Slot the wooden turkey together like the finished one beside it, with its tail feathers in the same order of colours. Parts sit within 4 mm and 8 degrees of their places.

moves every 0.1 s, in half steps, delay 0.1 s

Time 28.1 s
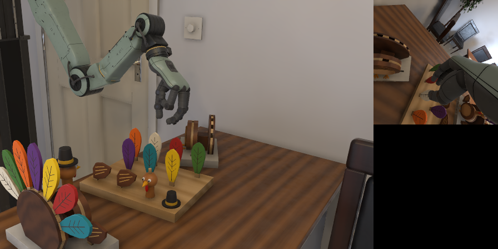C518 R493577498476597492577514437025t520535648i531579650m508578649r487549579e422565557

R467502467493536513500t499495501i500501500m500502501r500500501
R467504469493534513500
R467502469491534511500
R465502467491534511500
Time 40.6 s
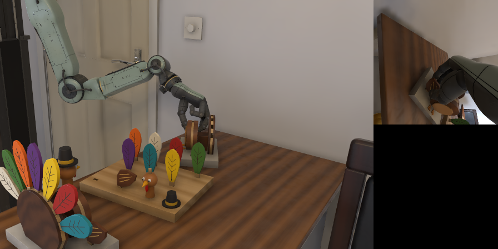C518 R516604551505584446600497504019t519536648i530574650m508575650r487550574e402580586

R499450508502502498500r500499503
R496440504502508496500
R489450489505516492500r500500501
R482464471509524487500
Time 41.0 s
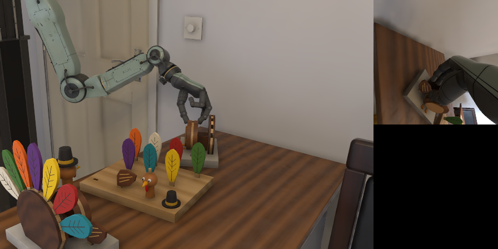C518 R515593552505584447600495501028t519532648i531580650m508580650r487549579e404579587

R477470460511530483500
R474470456511530483500
R474472458511530483500
R476474456511530483500
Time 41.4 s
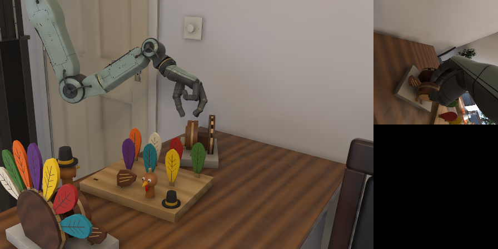C518 R511586545505588453597484480028t519532648i531580650m508580650r487549580e403580585

R474476456511530483500
R472480456509530483500
R472486456509530483500
R472490456511530483500
